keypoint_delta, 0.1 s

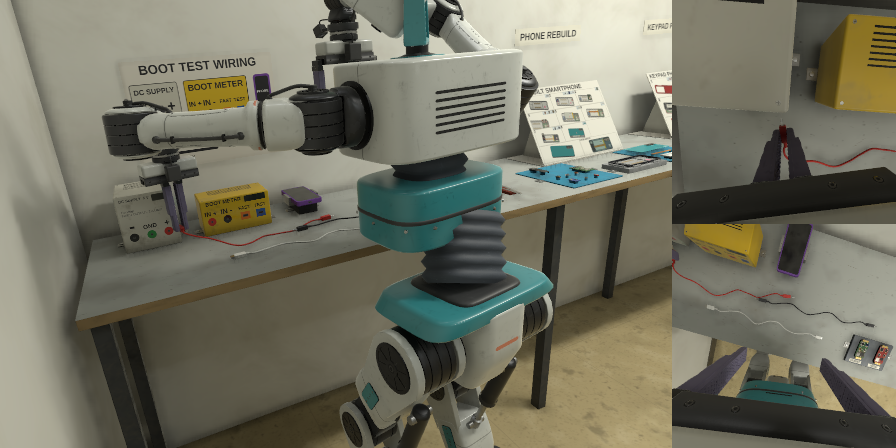R 21 125 1095, 0 100 0, 85 0 53, 128. L -422 357 1064, 0 100 0, 81 0 59, 11. Base. Camera 424, -3 34 94, 100 8 0

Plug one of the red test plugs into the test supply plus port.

R500500500 L480508501491500488505500507 B500500500
